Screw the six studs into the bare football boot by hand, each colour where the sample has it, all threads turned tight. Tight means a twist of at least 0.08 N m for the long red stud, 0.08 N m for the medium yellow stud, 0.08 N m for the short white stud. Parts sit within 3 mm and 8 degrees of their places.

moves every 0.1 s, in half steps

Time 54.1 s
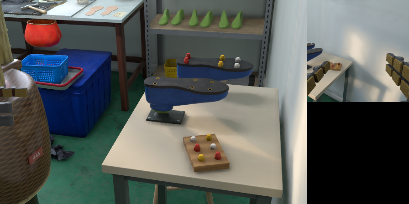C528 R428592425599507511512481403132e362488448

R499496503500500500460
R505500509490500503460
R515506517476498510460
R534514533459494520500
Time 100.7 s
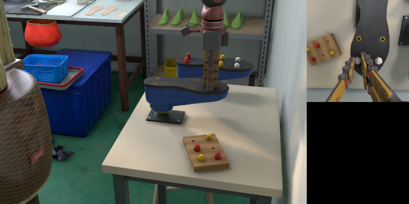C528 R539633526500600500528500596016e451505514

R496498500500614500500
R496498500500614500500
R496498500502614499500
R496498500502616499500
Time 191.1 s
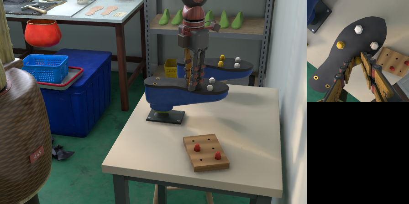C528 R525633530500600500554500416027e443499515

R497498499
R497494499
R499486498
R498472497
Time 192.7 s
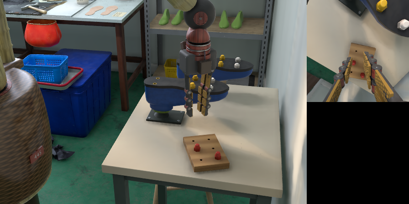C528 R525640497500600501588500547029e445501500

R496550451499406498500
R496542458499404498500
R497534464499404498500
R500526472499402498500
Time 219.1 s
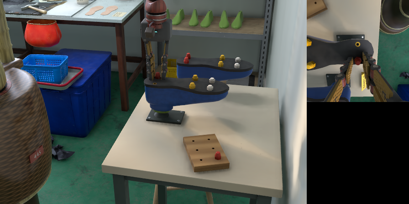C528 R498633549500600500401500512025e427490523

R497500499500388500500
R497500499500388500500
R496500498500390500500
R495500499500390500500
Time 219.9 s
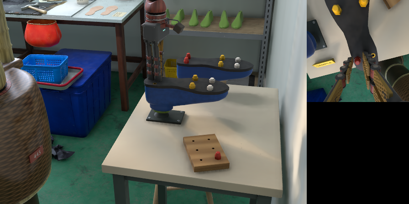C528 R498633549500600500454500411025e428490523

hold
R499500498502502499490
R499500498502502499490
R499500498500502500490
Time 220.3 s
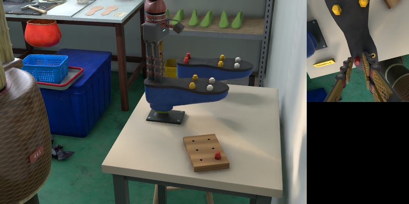C528 R498633549500600500454500411025e427490523

hold
hold
hold
R497500499499500498480
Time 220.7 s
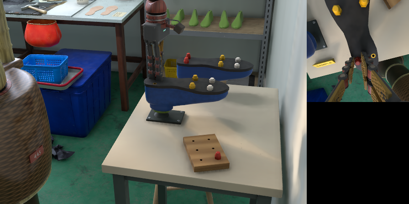C528 R498633549500600500454500411017e428490523

hold
hold
hold
R497498499502510499500
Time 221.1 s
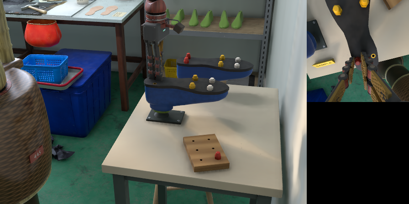C528 R498633549500600500454500411016e427490524

R497498499502548499500
R497498499500590500500
R498498501500612500500
R500498500502616499500
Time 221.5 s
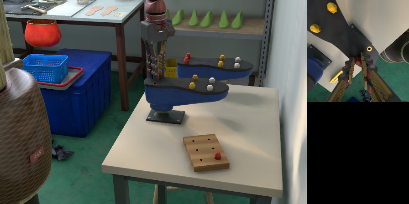C528 R498633549500600500411500455016e427490523

R500498500500618500500
R500498500500618500500
R500498500500618500500
R500498500500618500500
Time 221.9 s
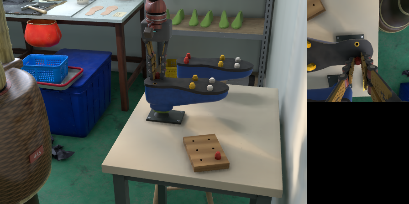C528 R498633549500600500407500536016e428491523

R500498500500618500500
R500498500500618500500
R499498498500618500500
R499498498500618500500
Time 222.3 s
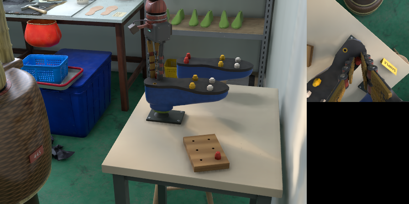C528 R498633549500600500464500593016e428491523

R499498498500620500500
R499498498500618500500
R499498498499618498500
R499498498499618498500
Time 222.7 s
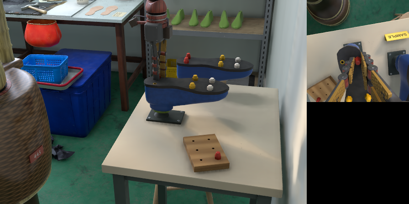C528 R498633549500600500546500589016e428491523

R499500498500616500500
R498498497502616499500
R498498497500616500500
R498498497500616500500
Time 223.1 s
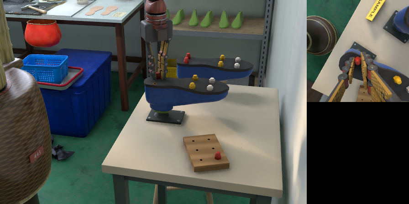C528 R498633549500600500597500526016e428491523

R496498498500616500500
R496498498500614500500
R496498498500598500500
R496498498500580500500
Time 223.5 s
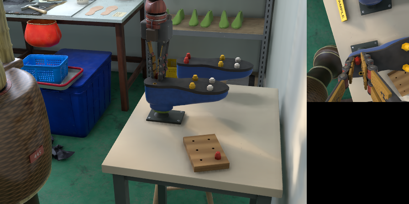C528 R498633549500600500589500454016e427490523

R496498498500572500500
R497498499500566500500
R498498497500542500500
hold
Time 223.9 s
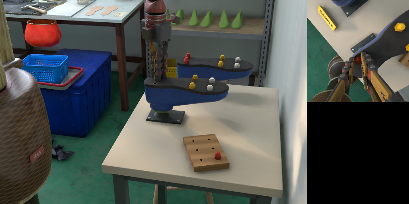C528 R498633549500600500567500425016e427490523

hold
hold
R498498497500502500513
hold
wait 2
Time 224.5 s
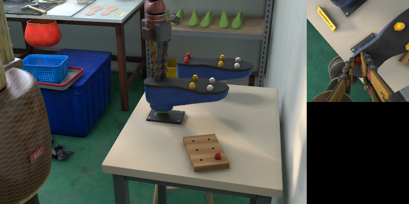C528 R498633549500600500566500425016e427490523

hold
hold
hold
hold
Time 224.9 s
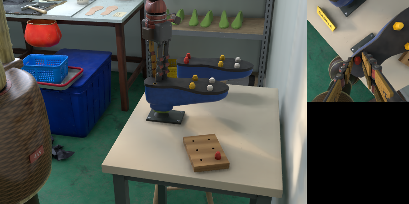C528 R498633549500600500565500424028e427490523

R497492499
R497480499
R503462489499502498500
R511448472499506498500
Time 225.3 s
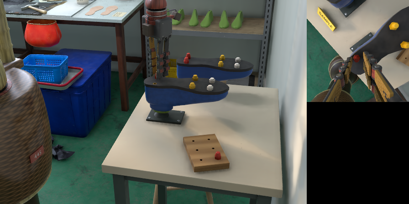C528 R499629547501600500565500424029e426489522

R526450447500502500500
R542466419500490500500
R556486399500472500500
R558500391500452500500
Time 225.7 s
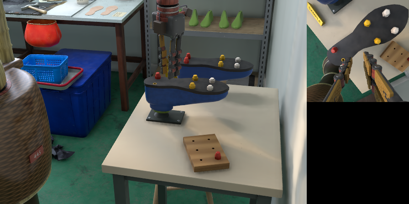C528 R509623530500600501574500432029e427487515

R556512392500438500500
R554522395499430498500
R553534398497428499500
R552546401497428499500
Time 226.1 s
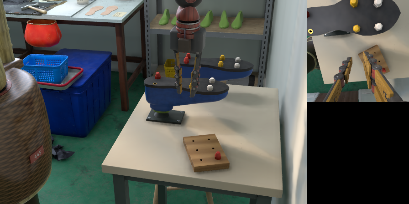C528 R521629508499600501597501476029e437493505

R550558405499428498500
R548564406499426498500
R546562409498424497500
R543560416498422497500
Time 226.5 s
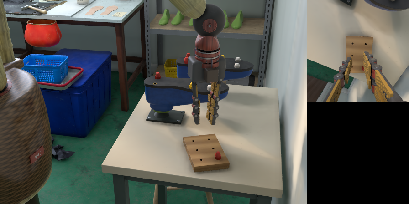C528 R531643488499600500596500529029e449505496

R537552426501420497500
R531544439499418498500
R523532453499426498500
R515520470499442498500
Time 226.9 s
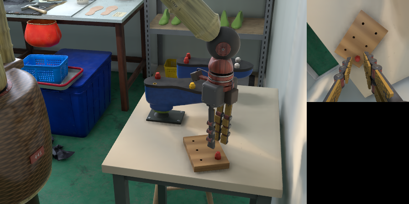C528 R538652476499600501566500575029e456515489

R508510481499462498500
hold
R497498499499496498500
hold
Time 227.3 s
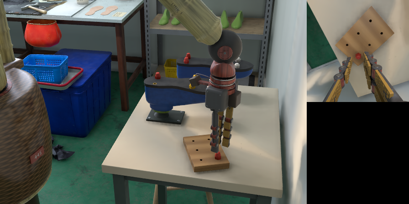C528 R539653475500600500557500582029e457517488

hold
R498510501
R498522501
R498534501
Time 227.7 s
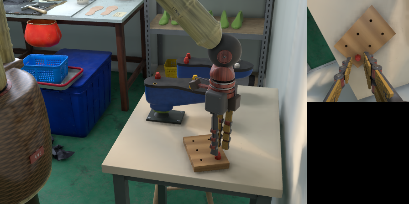C528 R539657475500600500557500582029e458519488

R500532500
R497526499
R497514499
R497504499
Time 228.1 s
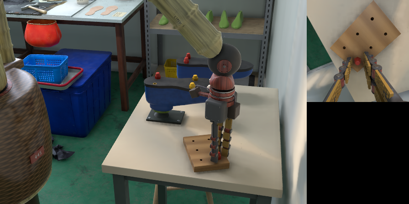C528 R539662475500600500557500582029e460523487

hold
hold
R497500499500500500471
hold
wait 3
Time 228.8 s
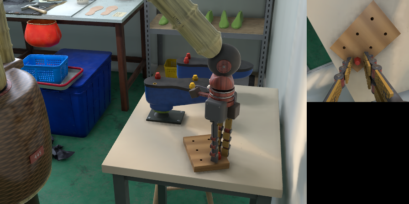C528 R539662475500600500557500582026e460523487

hold
hold
hold
hold
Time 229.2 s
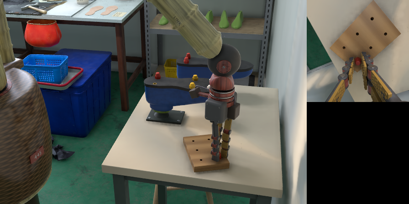C528 R539662475500600500557500582016e460523487

hold
R496492498
R496484498
R499468498
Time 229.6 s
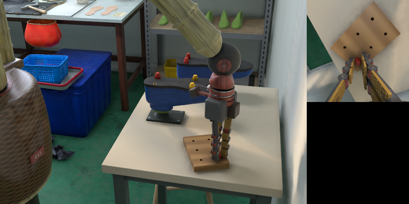C528 R539661475500600500557500582016e460522487

R498452501
R492440510500488500500
R479432524500466500500
R468430540500436500500
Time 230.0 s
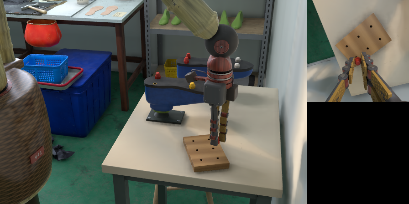C528 R537648479501600500542500591016e455514489

R459436555500410500500
R451446567501392502500
R448452573499386503500
R447456574499384503500
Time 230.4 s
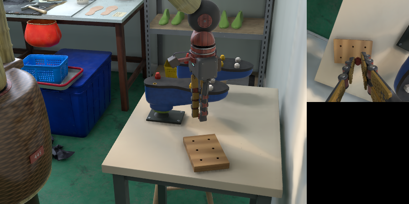C528 R527638493501600499466501594016e446502497

R447458574501382502500
R447458574501382502500
R445458575501382502500
R445458575501382502500
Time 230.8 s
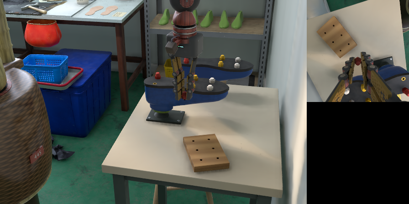C528 R516629509501600500407501536016e436493504

R446460577501382502500
R446466577501380502500
R444472578501380502500
R447478571501380502500
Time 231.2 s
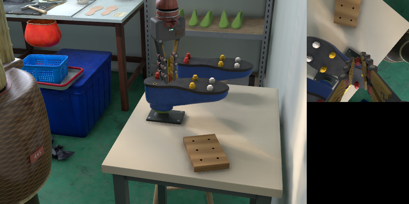C528 R505623525501600500412500452016e426487511

R452484564501382502500
R460492554501384502500
R468496545501386502500
R476498533501400502500
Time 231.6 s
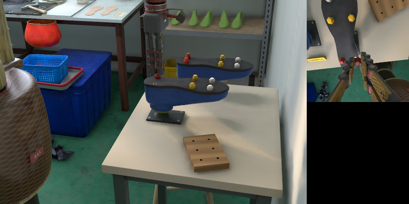C528 R498622537500600499477499403016e421484516

R481496523502422499500
R487496513502450499500
hold
hold
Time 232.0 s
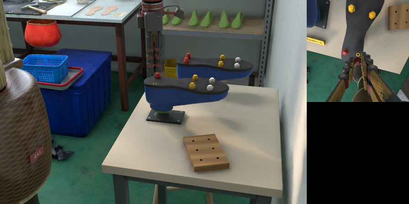C528 R496622539500600500507500400016e419484517

R499496498500500500500
hold
R497502499
R496514498
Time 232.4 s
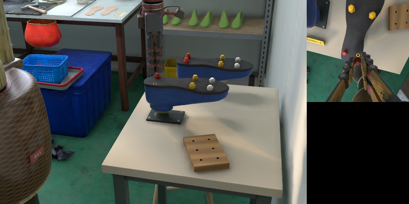C528 R496623539500600500507500400016e419484517

R496528498
R499534498
R499534498
R499528498
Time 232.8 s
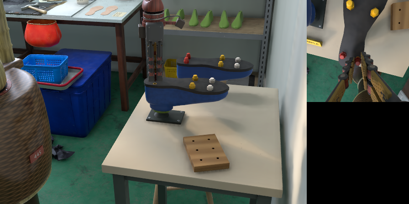C528 R496630539500600500507500400016e423487518

R496520498
R495512499
R497506499
hold
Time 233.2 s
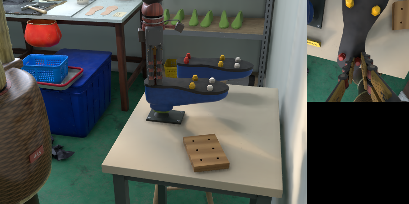C528 R496633539500600500507500400016e425488518

hold
R499502498500546500500
R498502497500592500500
R498502497500614500500
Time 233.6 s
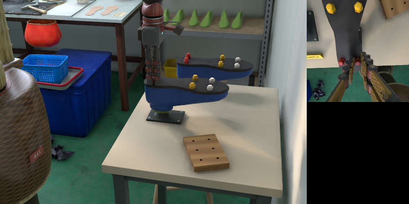C528 R496633539500600500466500406016e425488518

R498500497500616500500
R496500498500616500500
R496500498500616500500
R497500499500616500500
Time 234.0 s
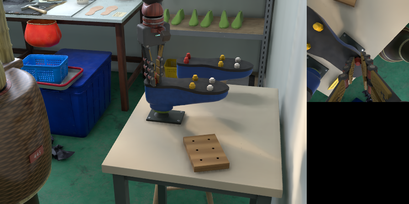C528 R496633539500600500407500462016e425488518

R497500499500616500500
R497500499500616500500
R497500499499616498500
R497500499499616498500
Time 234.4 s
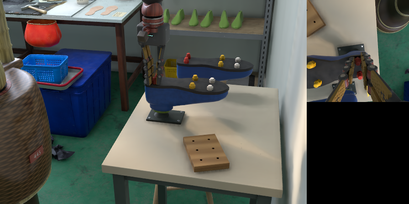C528 R495633539500600500410500543016e425488518

R497500499500618500500
R497500499500618500500
R497500499499616498500
R497500499500616500500
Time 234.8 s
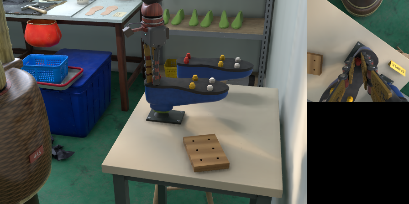C528 R495633539500600500472500596016e425488518

R499498498500616500500
R500498500499616498500
R500498500499616498500
R500498500500616500500
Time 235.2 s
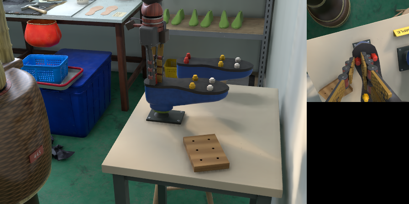C528 R495633539500600500553500585016e425488518

R499498498500616500500
R499498498499616498500
R499498498499616498500
R499498498500618500500
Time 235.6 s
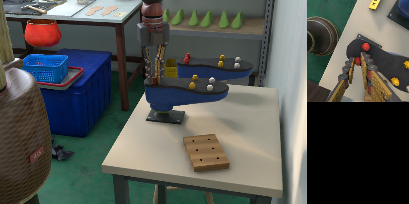C528 R496633539500600500598500518016e425488518

R499498498500616500500
R499498498499616498500
R499498498499616498500
R499498498500616500500
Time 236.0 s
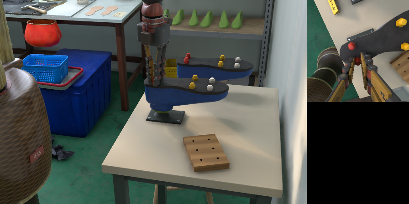C528 R496633539500600500578500438016e425488518

R499496498500608500500
R499496498500568500500
R499496498500526500500
hold
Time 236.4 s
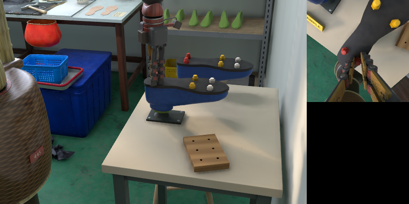C528 R496633539500600500547500412016e425488518

hold
R499496498500498500510
R499496498500498500507
hold
hold
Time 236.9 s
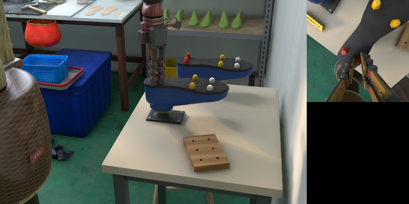C528 R496633539500600500547500412017e425488518

hold
hold
R496496500500492500500
R496496500499454498500
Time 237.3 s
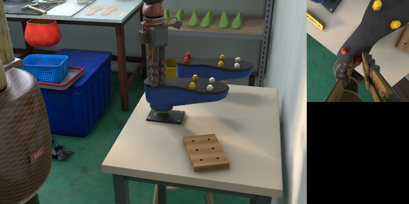C528 R496633539500600500552500415023e425488518

R496498500499412498500
R496498500500390500500
R496496498500386500500
R498496497500386500500
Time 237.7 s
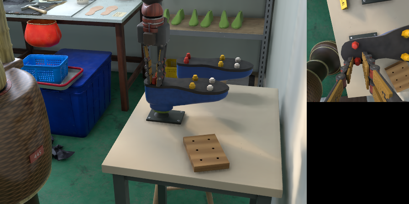C528 R496633539501600500597499477023e425488518

R496496498500386500500
R496498500500386500500
R497496499500386500500
R496496498500384500500
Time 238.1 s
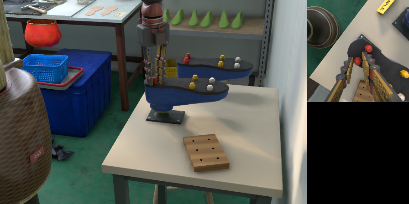C528 R496633539501600500583499556023e425488518

R496496498500384500500
R493498500500386500500
R497496499500386500500
R499496498500386500500
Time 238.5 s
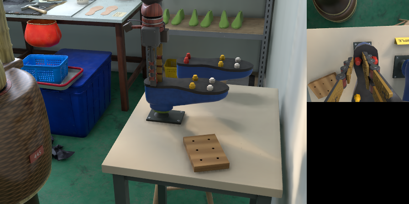C528 R496633539500600500514500599023e425488518

R499498498500386500500
R497498499500386500500
R497498499500384500500
R497496499500384500500
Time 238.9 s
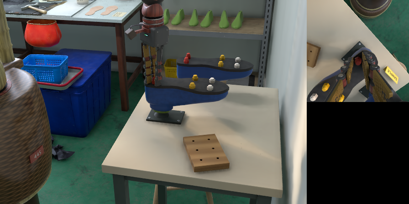C528 R496633539500600500436500576023e425488518

R497496499499386498500
R499496498499386498500
R497496499500394500500
R497496499500432500500
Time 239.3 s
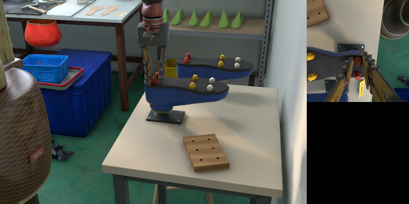C528 R496633539500600500400500510023e425488518

R497496499500474500500
hold
hold
R497498499500500500477
Re514496503
